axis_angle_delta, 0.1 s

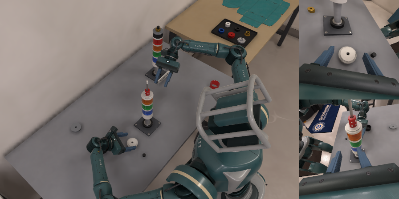R 465 -140 268, -20 80 -57, 97 24 0, 42. L 458 118 43, -28 -77 -57, -94 34 0, 80. Base. Camera -38 552 1239, 39 -47 -79, -77 -64 0

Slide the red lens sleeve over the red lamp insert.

right position: -1.8 -4.7 -2.6; rotation: 0.00 0.00 -1.00 5.5; gripper: 4.9
left position: 0.0 0.0 0.0
base: 0.0 0.0 0.0
